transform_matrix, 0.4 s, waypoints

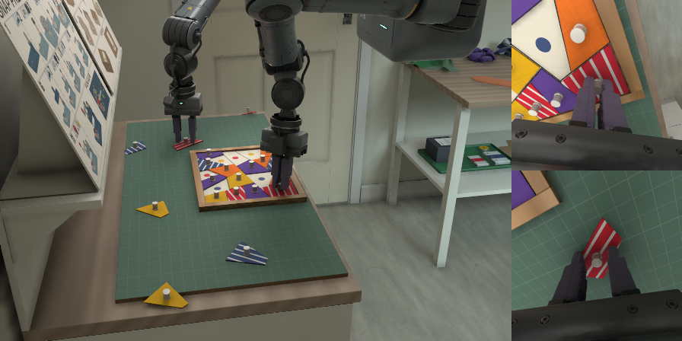R 520 -220 880, 1 0 -100, 97 -26 0, 30. L 323 107 889, 10 14 -99, -81 59 0, 11. Base. Camera 574 1246 1499, -15 -88 -44, -99 17 -1
right matrix: 0.258 0.966 0.005 0.520 0.966 -0.258 0.004 -0.220 0.005 0.004 -1.000 0.880; gripper: 0.030
left matrix: -0.580 -0.808 0.103 0.323 -0.796 0.590 0.138 0.107 -0.172 -0.002 -0.985 0.889; gripper: 0.011
base: 0.000 0.000 0.000

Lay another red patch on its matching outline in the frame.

right matrix: 0.258 0.966 0.005 0.519 0.966 -0.258 0.004 -0.220 0.005 0.004 -1.000 0.880; gripper: 0.003
left matrix: -0.581 -0.807 0.102 0.322 -0.796 0.590 0.136 0.107 -0.170 -0.002 -0.985 0.888; gripper: 0.026
